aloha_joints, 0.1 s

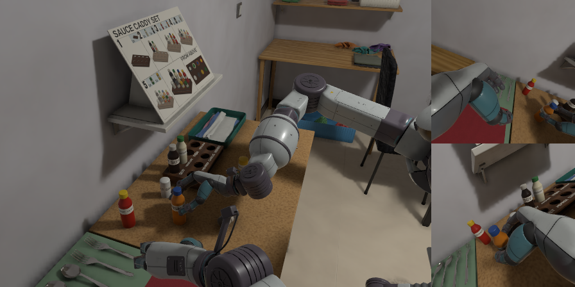R joints 138 21 -108 108 -154 72 -10, 856 137 77, 57 64 -52, 75 -66 0, 45, tips 21 25 153, 30 89 155, 6 91 155. L joints 125 85 -75 117 77 -46 85, 750 377 185, 35 -66 -66, -88 -48 1, 64, tips 22 -15 153, 30 -100 155, 5 -100 154. Torso joints 257. Base. Camera 487 792 768, 30 -79 -53, -94 -35 0
[2.174, 1.483, -1.306, 2.047, 1.337, -0.808, 1.478, 0.54, 0.022, -0.015, 0.153, 0.030, -0.100, 0.155, 0.005, -0.100, 0.154, 2.407, 0.373, -1.890, 1.881, -2.687, 1.253, -0.173, 0.38, 0.021, 0.025, 0.153, 0.030, 0.089, 0.155, 0.006, 0.091, 0.155, 0.257, 0.000, 0.000, 0.000]

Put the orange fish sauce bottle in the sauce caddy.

[2.174, 1.483, -1.306, 2.047, 1.337, -0.807, 1.478, 0.54, 0.022, -0.015, 0.153, 0.030, -0.100, 0.155, 0.005, -0.100, 0.154, 2.407, 0.373, -1.890, 1.881, -2.686, 1.253, -0.173, 0.30, 0.021, 0.029, 0.154, 0.030, 0.083, 0.155, 0.006, 0.086, 0.155, 0.257, 0.000, 0.000, 0.000]
